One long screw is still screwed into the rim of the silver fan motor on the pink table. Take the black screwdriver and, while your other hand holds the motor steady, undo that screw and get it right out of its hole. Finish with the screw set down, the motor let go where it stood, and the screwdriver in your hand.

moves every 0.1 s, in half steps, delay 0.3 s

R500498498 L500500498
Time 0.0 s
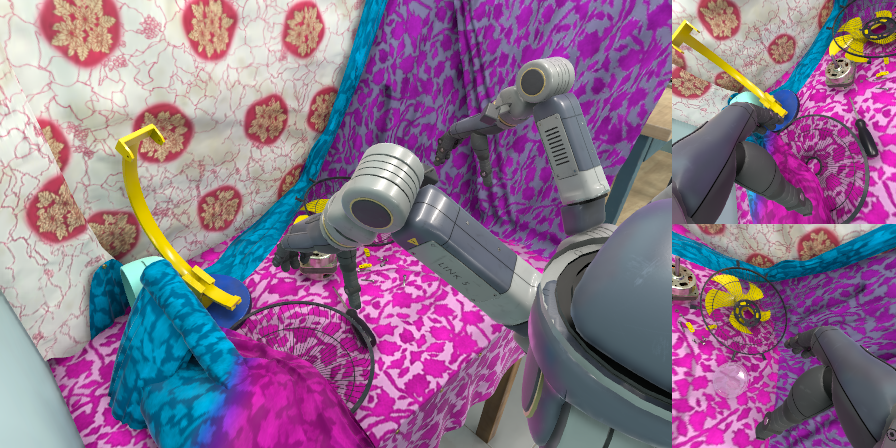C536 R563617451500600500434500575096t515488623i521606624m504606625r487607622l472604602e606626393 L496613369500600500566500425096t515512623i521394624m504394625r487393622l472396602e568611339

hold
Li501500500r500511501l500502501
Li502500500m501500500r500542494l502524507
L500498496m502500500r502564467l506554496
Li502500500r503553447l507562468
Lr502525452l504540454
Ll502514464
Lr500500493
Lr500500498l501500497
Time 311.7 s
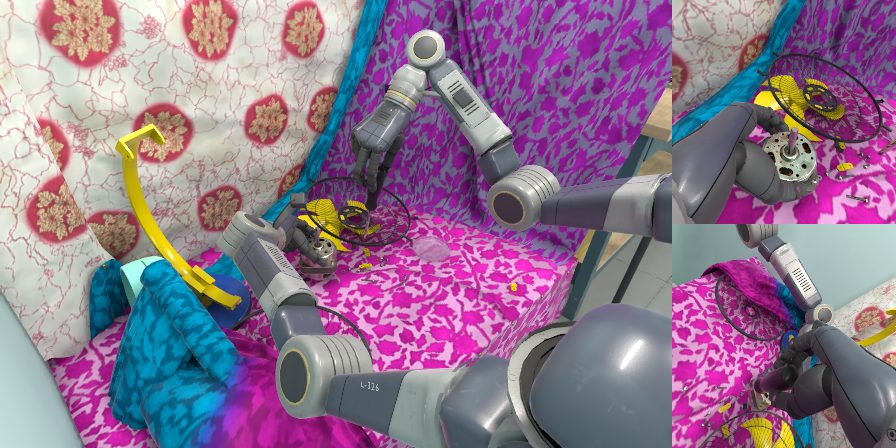C536 R520611434485599501431491428022t515527624i524564625m506563625r490543556l479538554e580609412 L488655437562576518528500404068t515494625i523412625m506411626r489457556l478458551e497619332

R575502528493538526500e583554484
R551500519495526518500e547536483
R528500510496516508500
R510500503498506502500
hold
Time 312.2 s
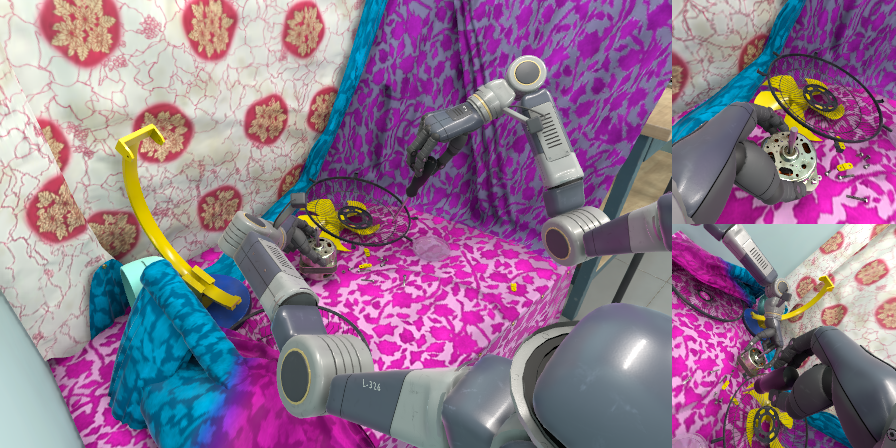C536 R544612445460592505414465463022t515527624i524564625m506563625r490543556l479538554e608630412 L488655437562576518528500404068t515494625i523412625m506411626r489457556l478458551e496619332

hold
Lt502459492i499520499m500522496
Lt501480499i499509500m500511499
Lt500501500i500499500m500499500
Lt500502500i500498500m500498500
Lt500502500i500497500m500497500
Lt500503500i500496500m500496500
Lt500509499i500492500m500492500r500501502l500501502
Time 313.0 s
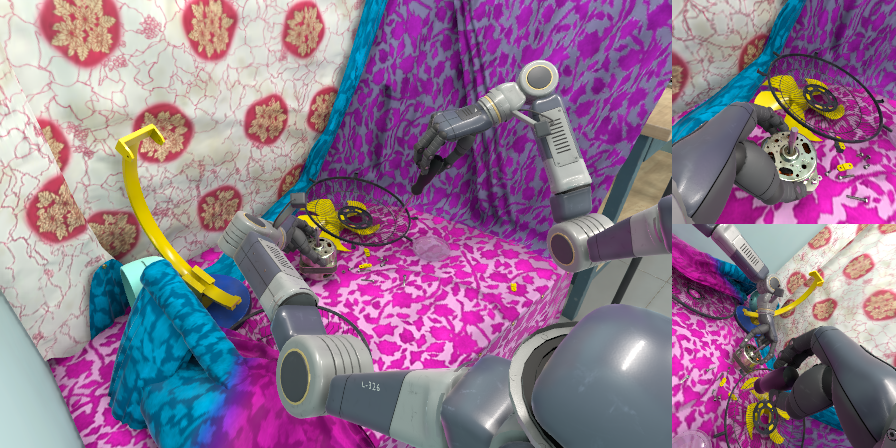C536 R546612446459591506413463467022t515527624i524564625m506563625r490543556l479538554e611632411 L488655437562576518528500404069t515496625i523411625m506411626r489457556l478458551e496619333

Lt500513499i500488500m500488500r500501504l500501503
Lt500509500i500492500m500492500r501503505l501503504
Lr500501506l501501505
Lr500500504
Lr500500504l500500503
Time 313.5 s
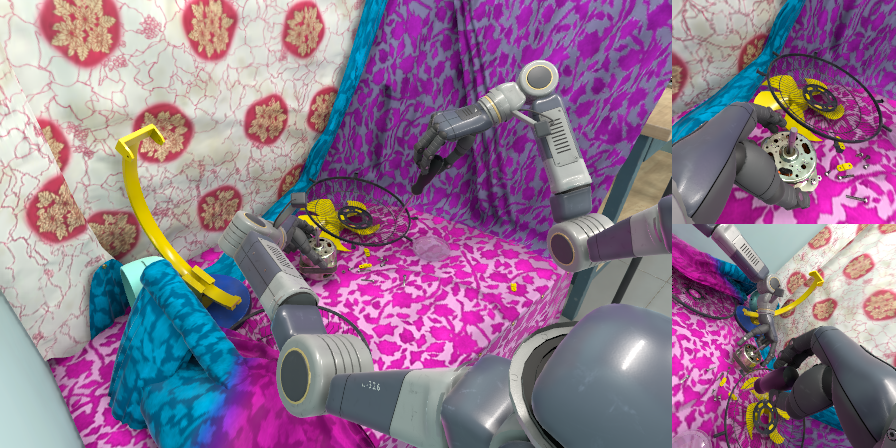C536 R546612446459591506413463467022t515527624i524564625m506563625r490543556l479538554e611632411 L488655437562576518528500404094t514508624i524399625m506399626r490458559l478459553e497619333

Lr500500502
Lr500500502l500500502
hold
Lr500500501
L496492494l501500501
L488484493
L476468491
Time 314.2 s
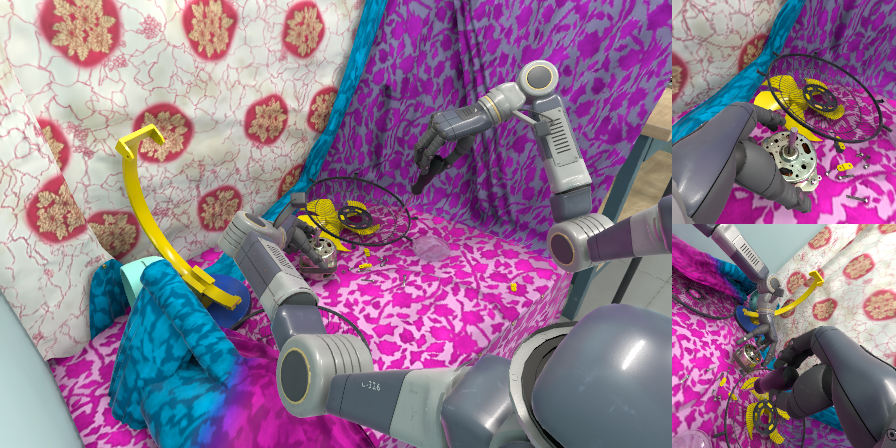C536 R546612446459591506413463467022t515527624i524564625m506563625r490543556l479538554e611632411 L488655437562576518528500404096t515509624i524398625m506398626r490459565l478461559e496619333

L465452486
L459444484
L457442484
L463450486
L476466491
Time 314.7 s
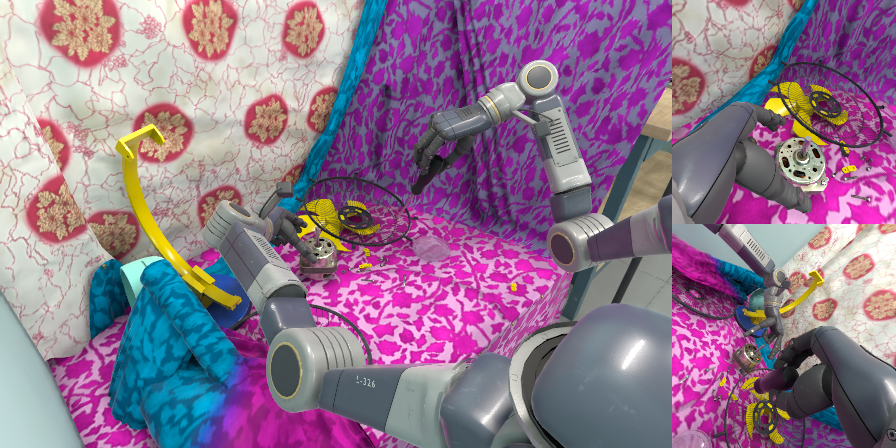C536 R546612446459591506413463467022t515527624i524564625m506563625r490543556l479538554e611632411 L482647435562576518528500404096t515509624i524398625m506398626r490460566l479461560e494615332

L488482493
hold
hold
hold
Lm500502500
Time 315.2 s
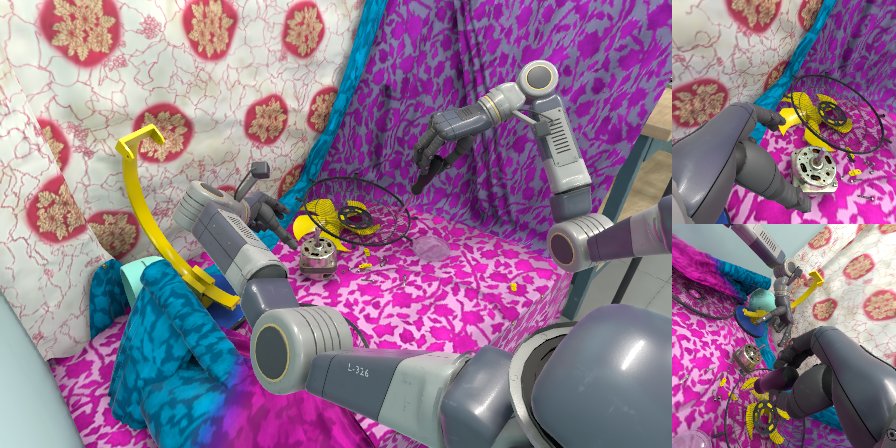C536 R546612446459591506413463467022t515527624i524564625m506563625r490543556l479538554e611632411 L474638433562576518528500404096t515509624i524398625m506398626r490460566l479461560e490608333

L502498496i497499499m499518497
Lt500502500i494498499m498546481
Lt501503499i493497498m499551462
Li495495498m501538458
Lm502516470
Lm501504487
Lm501502493
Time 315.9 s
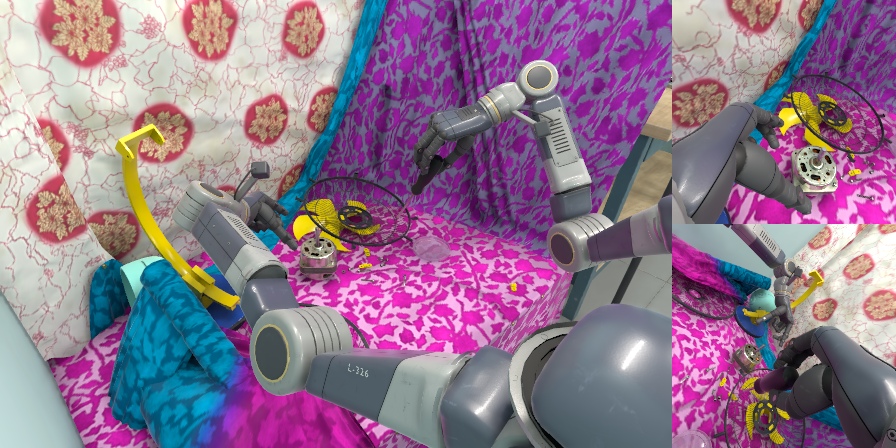C536 R546612446459591506413463467022t515527624i524564625m506563625r490543556l479538554e611632411 L474638433562576518528500404077t515511623i518398625m504441608r490460566l479461560e490608333

Lt499498501i499501500m500500495
L504498494502502504500t499486502i499509502
L508498492504506508500t500483501i500511501
L515496487505514516500t500487501i500516501
L521494483507522526500i500512500
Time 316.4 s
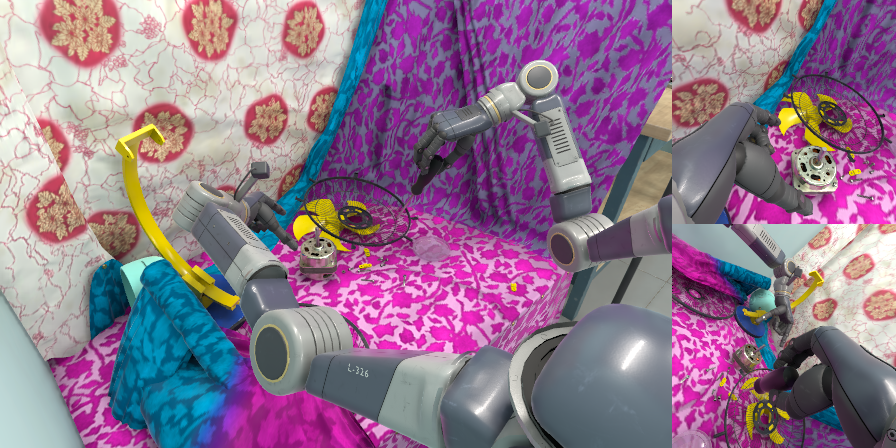C536 R546612446459591506413463467022t515527624i524564625m506563625r490543556l479538554e611632411 L474638433562576518528500404071t515512623i516394624m506457576r490460566l479461560e490608333

L527494479508526532500i499513500
L529494478508526536500t500500498i500512500e493518478
L529494476508528536500t500494499i500512500e493516476
L531494476510528537500t500491499i500512500e495516480
L531496478510528535500t500491500i500512500
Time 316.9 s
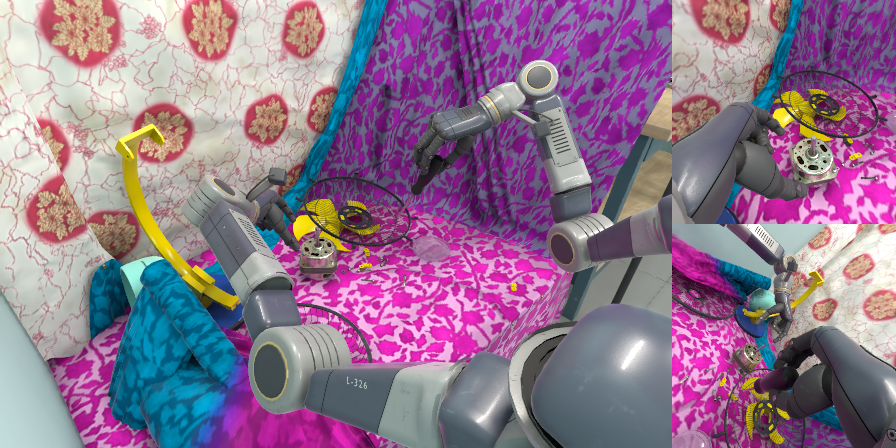C536 R546612446459591506413463467022t515527624i524564625m506563625r490543556l479538554e611632411 L478638430548587514512509401045t515496625i515414625m506456574r490460566l479461560e490612329

L529496478508528534500t500490500i500512500
L529498478508528536500t500489500i500505500
L531498478508528536500t500490500i500506500
L533504482508528534500t500489500
L537512490508530534500t500489500
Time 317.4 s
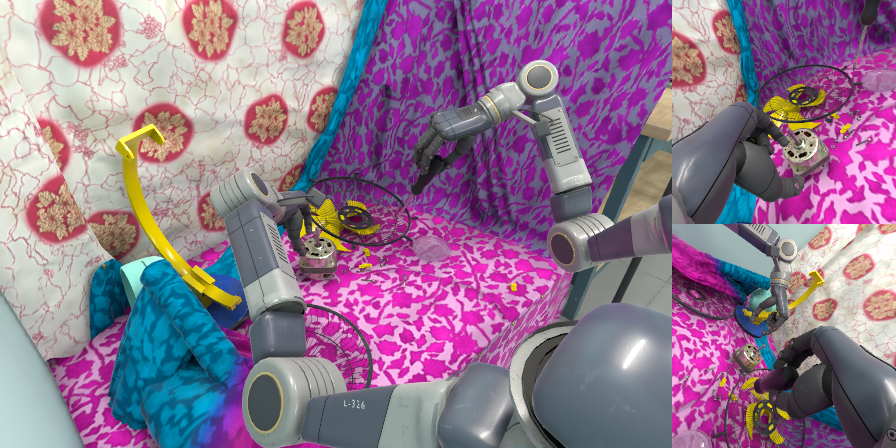C536 R546612446459591506413463467022t515527624i524564625m506563625r490543556l479538554e611632411 L485637424519597513481516403026t515486625i515433626m506456574r490460566l479461560e488618323

L540520500510528537500t501490498i502512497m500500499r500500499l500500499
L544524506510528537500t500497500i500501500m500501500r500500501l500501500
L544526508508528534500t501495498i501505498r500501500l500500499
L542526508508526532500t501487496i502510496m500500497r500500498l500500498
L534522506507522526500t499500501i499496501m500499500r500500501l501500500
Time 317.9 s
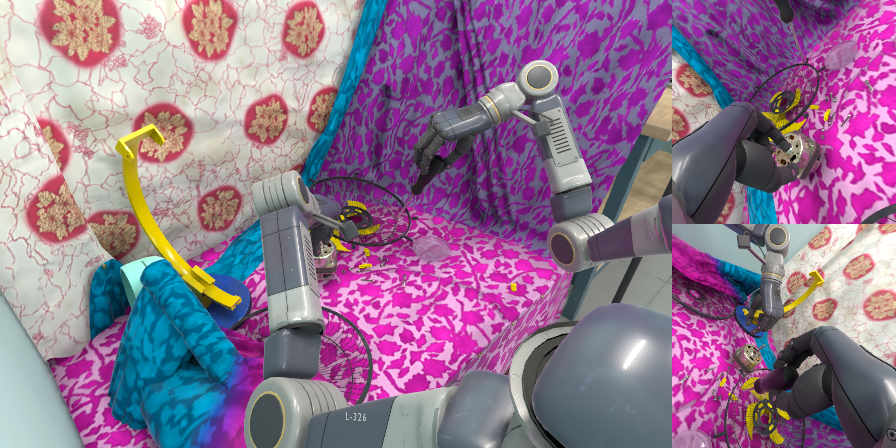C536 R546612446459591506413463467022t515527624i524564625m506563625r490543556l479538554e611632411 L493640421488597520450512414006t515470624i516440625m506456574r490460566l479461560e489622319

L524514503505514518500t499503502m500500501r500500501l500500501
L514508501503508510500m500500502
hold
Lt500501500
Li500499500
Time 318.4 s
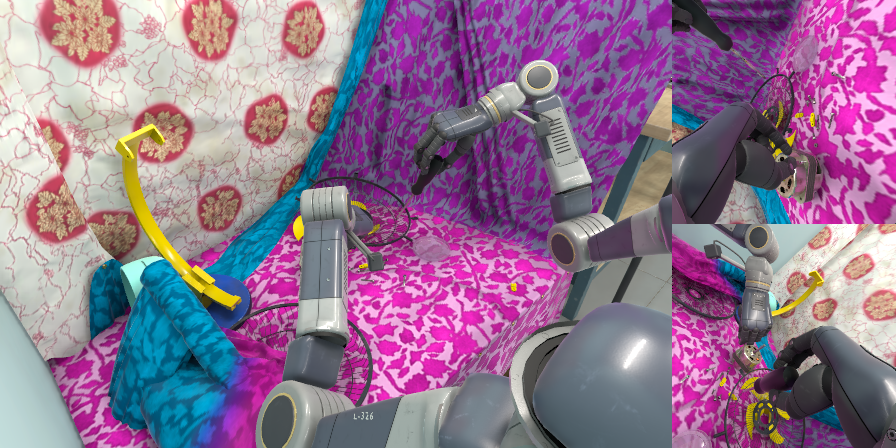C536 R546612446459591506413463467022t515527624i524564625m506563625r490543556l479538554e611632411 L502646424468589531431500428001t515465624i516442625m506456574r490460566l479461559e492625319

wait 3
L498498498
hold
hold
L500500498
L496504502
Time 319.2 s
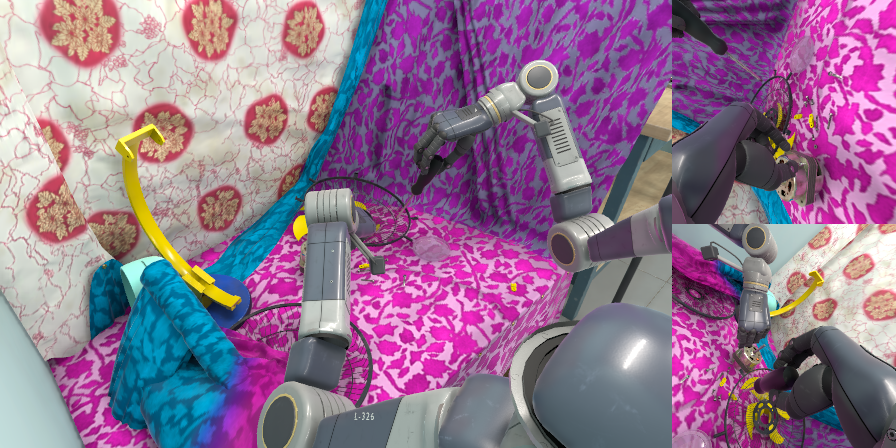C536 R546612446459591506413463467022t515527624i524564625m506563625r490543556l479538554e611632411 L503646424467589532430500429005t515468624i516439626m506456574r490460566l478461560e492626319

L492512506502500498500
L485520511504500496500
L481526515504500496500e502502502
L481528515504500496500e502500502
L485526511504500498500
L494520506
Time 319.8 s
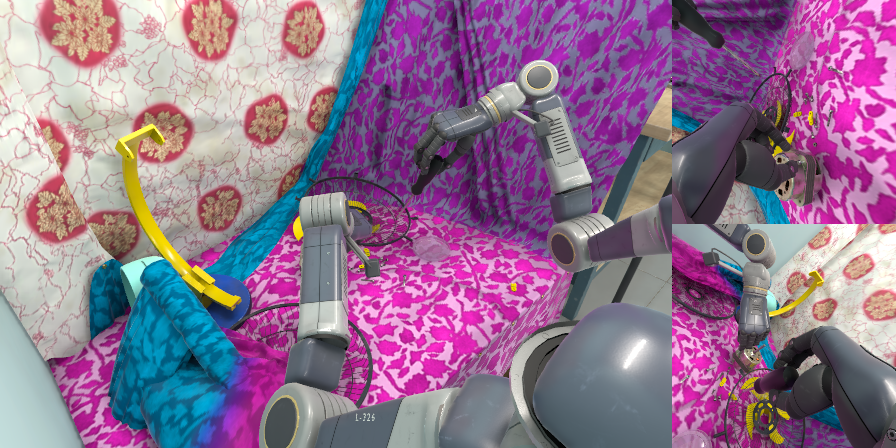C536 R546612446459591506413463467022t515527624i524564625m506563625r490543556l479538554e611632411 L501649426468589534430502429005t515468624i516439626m506456574r490460566l478461560e493626319

L498514502
L500510500
L500506498
L500502498
hold
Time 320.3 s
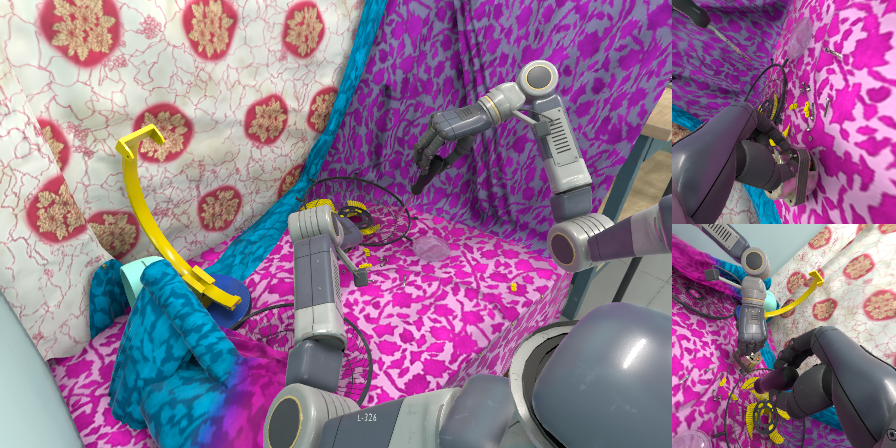C536 R546612446459591506413463467022t515527624i524564625m506563625r490543556l479538554e611632411 L497656429470588536430505429005t515468624i516439626m506456574r490460566l478461560e494627319

hold
Lt500496500i500504500
Lt500495500i500505500
Lt500495500i500505500
Lt500494500i500500499
Lt500493499i500499499
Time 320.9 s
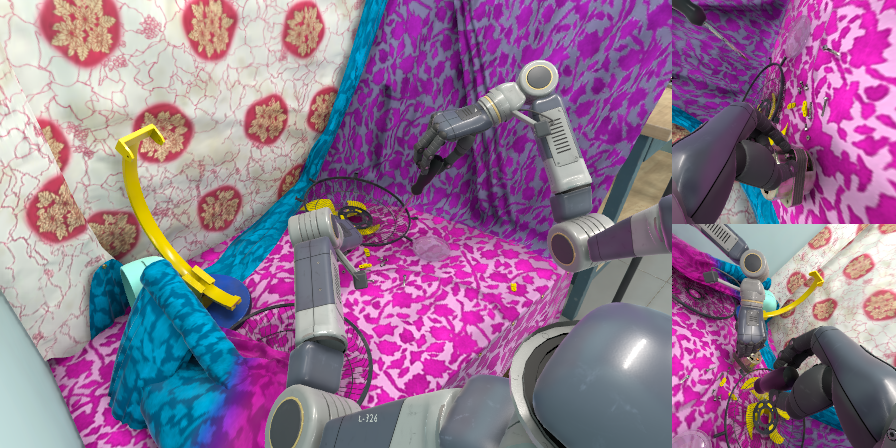C536 R546612446459591506413463467022t515527624i524564625m506563625r490543556l479538554e611632411 L497657429470588536430505429004t515467625i515440626m506456574r490460566l478461560e494627319

Lt500492499
Lt500495499i500503500
Lt501494498i501505499m500500498r500499498l501500498
Lm500500497r500500497
L500498500m500500497l501500497
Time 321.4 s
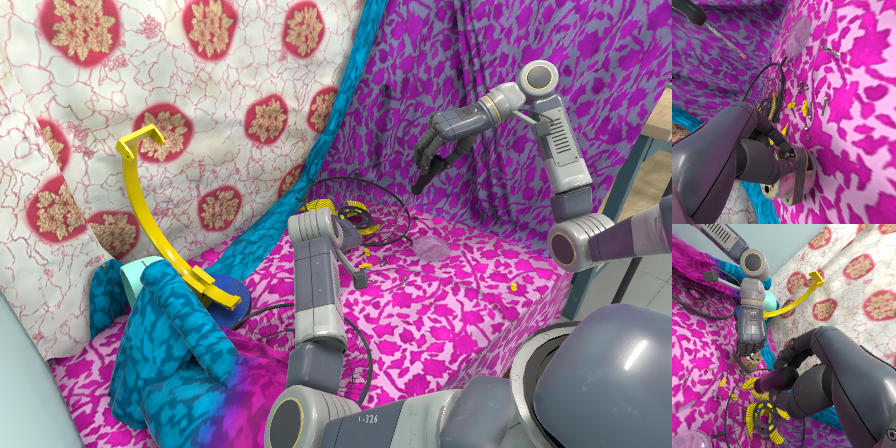C536 R546612445459591506413463467022t515527624i524564625m506563625r490543556l479538554e611632411 L497656429469588536430504429000t515464626i516441625m506456574r490460566l478461560e494627319

L500494500t500494498m500500497r500500497l500499498
L500488500
L502484500m500500498r500499498
L502488498
L500494498
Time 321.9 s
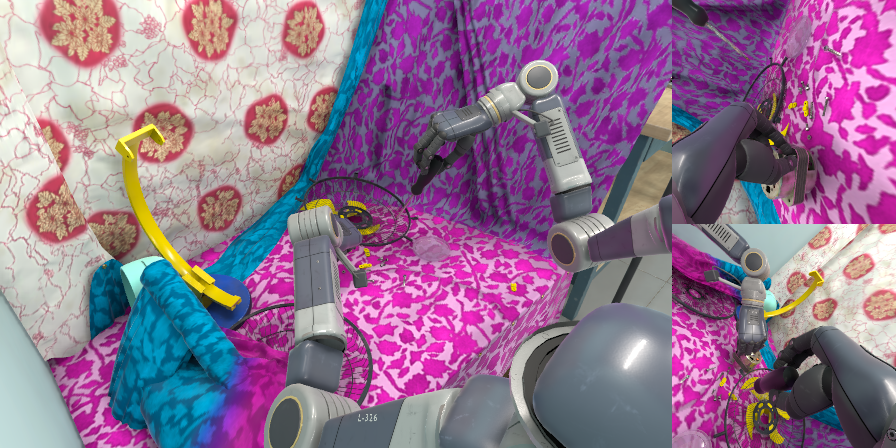C536 R546612446459591506413463467022t515527624i524564625m506563625r490543556l479538554e611632411 L497656429469588535430504429000t516461624i517445624m506456571r490460563l479460556e494627319

Li500501500
hold
hold
Lt498501500i499499500m500500501r500500501
Lt498506501i499495501m500500502r500500502l500500502
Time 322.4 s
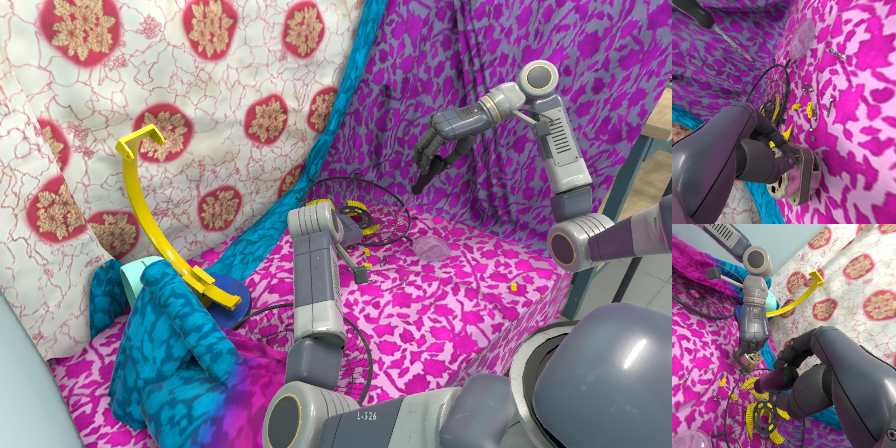C536 R546612446459591506413463467022t515527624i524564625m506563625r490543556l479538554e611632411 L497654429470588536430505429000t517458624i517446624m506456569r490459562l479460556e493626320

Lt498509501i499493501r500500503
Lt498510501m500500502
Lt498508500m500500502r500500502l500500501
Lm500500502
Lt500501500m500500502r500501501
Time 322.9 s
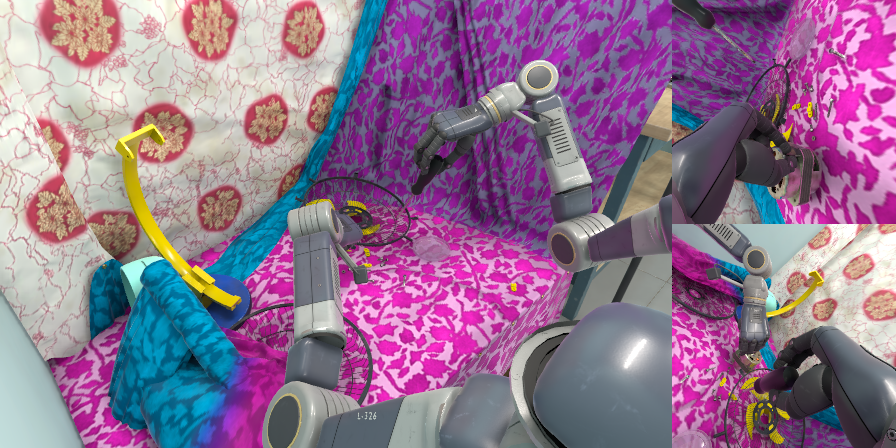C536 R546612446459591506413463467022t515527624i524564625m506563625r490543556l479538554e611632411 L497654429469588536430505429001t516464624i516441625m506456571r490459564l478460558e493626320

Ll500501501
Lt501498500
hold
Lt500499500l501500500
Ll501500500
hold
L502498496
L504498494
L509496490
L511494489
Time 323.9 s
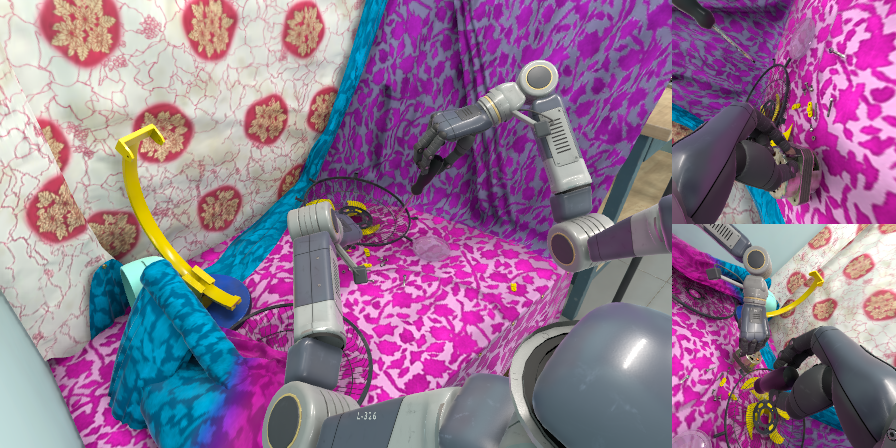C536 R546612446459591506413463467022t515527624i524564625m506563625r490543556l479538554e611632411 L497654429469588536430505429006t515468624i516439625m506456574r490460566l479461559e493626320

L509496490
L504496492
hold
hold
hold
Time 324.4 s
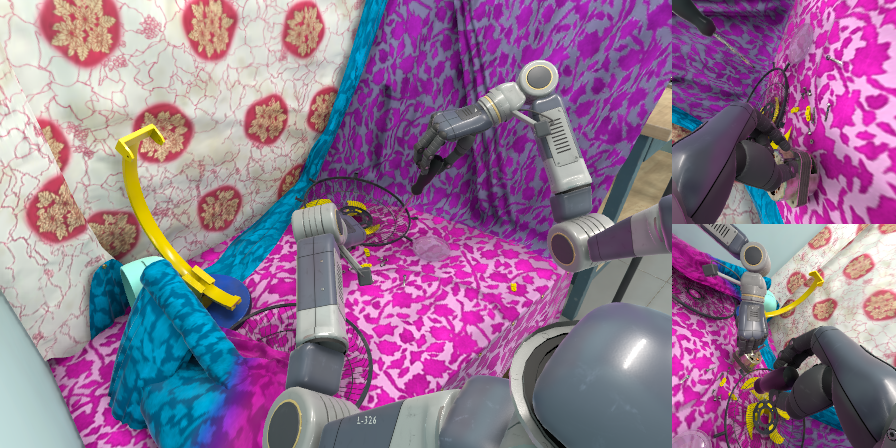C536 R546612446459591506413463467022t515527624i524564625m506563625r490543556l479538554e611632411 L499653428470588536430505429006t515468624i516439625m506456574r490460566l479461559e493627318

L500502500500498500500
L498506502500496500500
L494510506500494500500
L492512508500494500500
L494508508502496500500
L494504508502498500500
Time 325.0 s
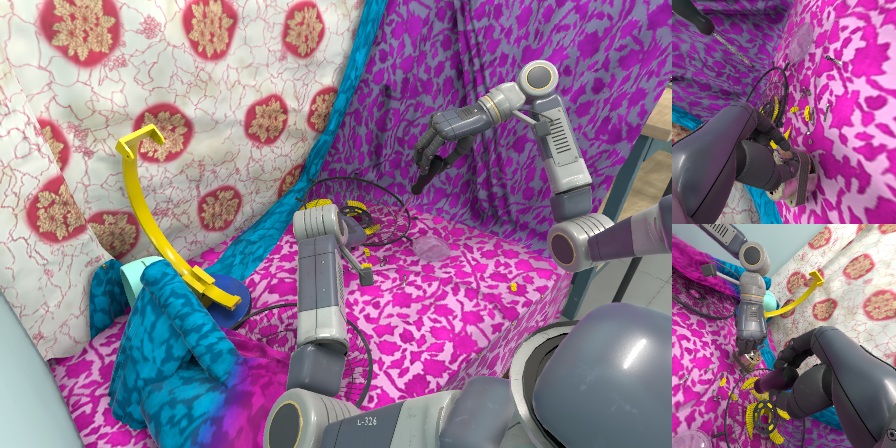C536 R546612446459591506413463467022t515527624i524564625m506563625r490543556l479538554e611632411 L499654428469588535431504428006t515468624i516439625m506456574r490460566l479461559e494628318

L496502504
L496500502
hold
L496500500500498500500
hold
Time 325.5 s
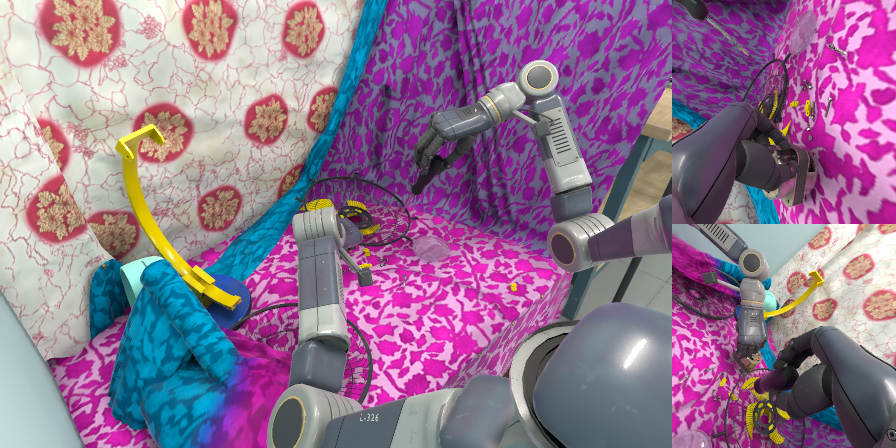C536 R546612446459591506413463467022t515527624i524564625m506563625r490543556l479538554e611632411 L497656430468588534433505426006t515468624i516439625m506456574r490460566l479461559e494628319

hold
hold
L498498496t499499500i499499500
L498498494
Li499500500
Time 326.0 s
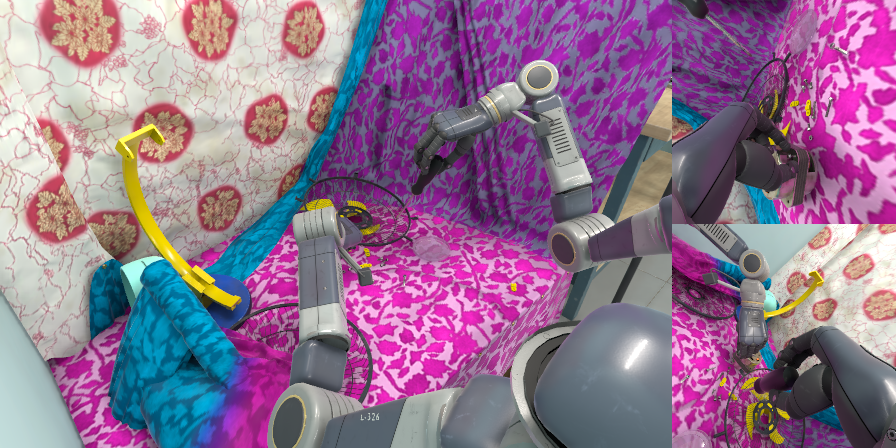C536 R546612446459591506413463467022t515527624i524564625m506563625r490543556l479538554e611632411 L497656430468588534434505425006t516468625i516439625m506456574r490460566l479461559e495628320

hold
hold
L498498496500508500500
L498498496500514500500
L500498496500510500500i499502499
Li500502500
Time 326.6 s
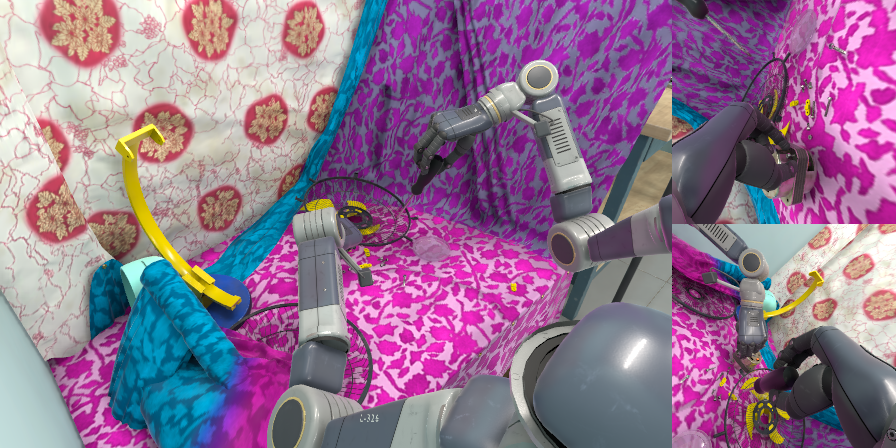C536 R546612446459591506413463467022t515527624i524564625m506563625r490543556l479538554e611632411 L497656430468588534434505425006t515468624i515437626m506456574r490460566l479461559e494628319

Li500501500
hold
Li500499500
hold
hold
L502498498
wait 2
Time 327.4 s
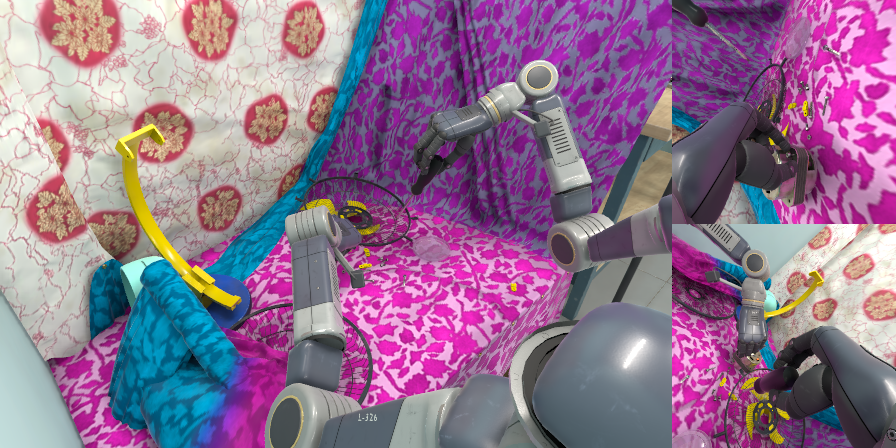C536 R546612446459591506413463467022t515527624i524564625m506563625r490543556l479538554e611632411 L497656429470588536429505430005t515468625i515438626m506456574r490460566l479461559e494627319

hold
Lt500494500i500505500
hold
Li501506500
Lt500493499i501506500
L502500500t500497499i501502499
Lt500494498i501505498m500500499r500500499l500500499
Lm500500497r500499498l500500498
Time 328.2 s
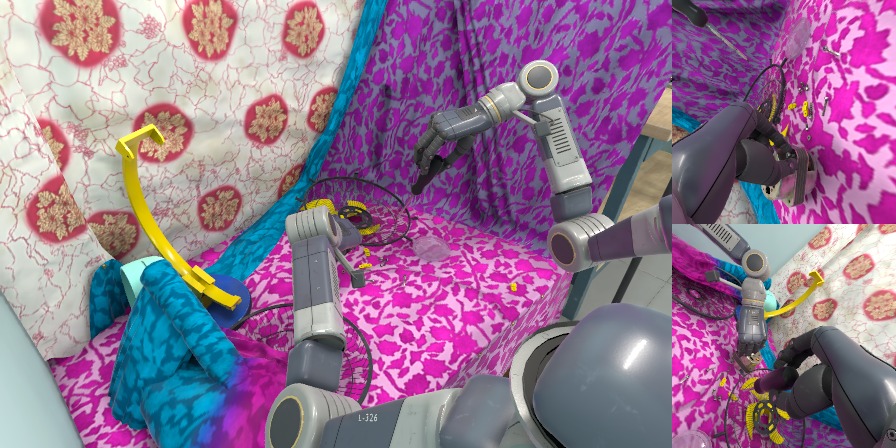C536 R546612446459591506413463467022t515527624i524564625m506563625r490543556l479538554e611632411 L497656429470588536429505430001t515465625i516442626m506456574r490460566l479461559e494627319

Lt499493498i500506499r500500497
Lm500500497l500499498
Lm500500498r500499498l500499498
hold
L500496498
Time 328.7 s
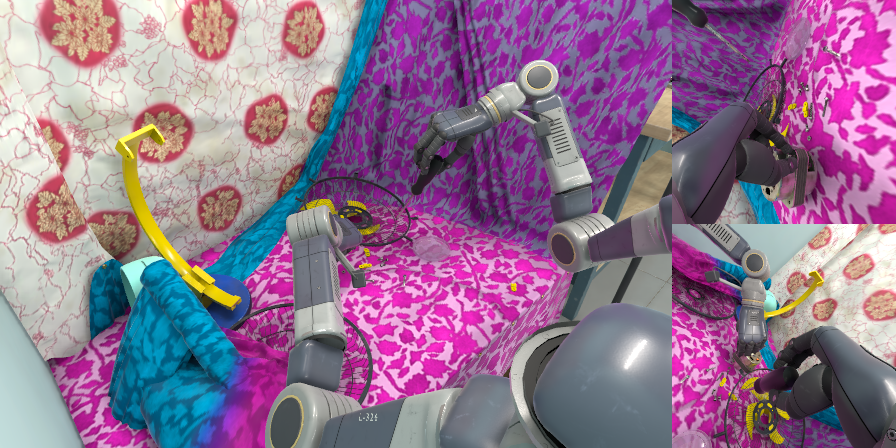C536 R546612446459591506413463467022t515527624i524564625m506563625r490543556l479538554e611632411 L497656429470588536429505430000t516464625i516444626m506456571r490460563l479461558e494627320

L500488498
L500480498
L500476498
L500480496
L502484496t499497499m500500499
L506490492
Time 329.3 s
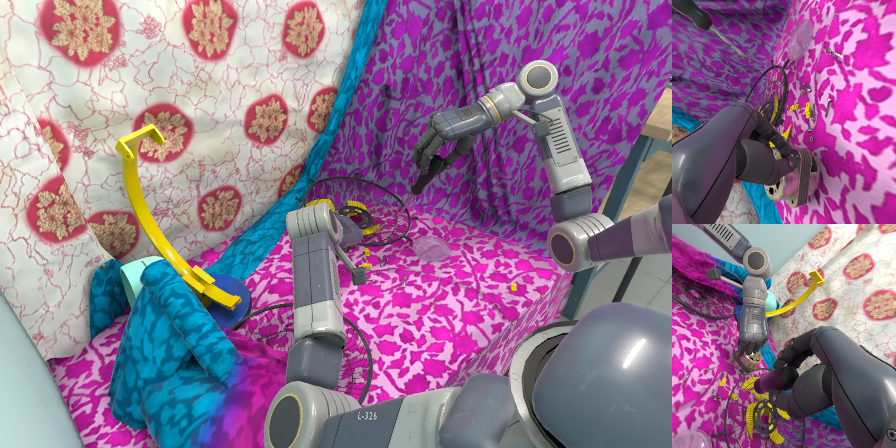C536 R546612446459591506413463467022t515527624i524564625m506563625r490543556l479538554e611632411 L498654429470588536429505430000t516461624i516447626m507456570r490459562l479460556e494626320

L506494492
L504498494
hold
L500500498
hold
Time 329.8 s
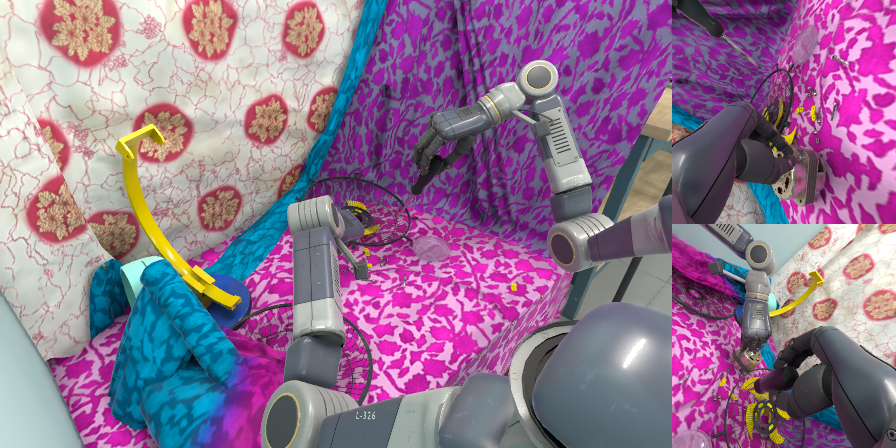C536 R546612446459591506413463467022t515527624i524564625m506563625r490543556l479538554e611632411 L498651429470588536429505430000t515460624i516447625m507456569r490459562l479460556e493626320

Li500501499
Lt500505502i499491502m500500501
Lt499523504i498476503m500500502
Lt499537502i497461501m500500504r500500502l500500501
Lt501539499i498459497m500501504r500501503l500500502
Lt501534496i500473497
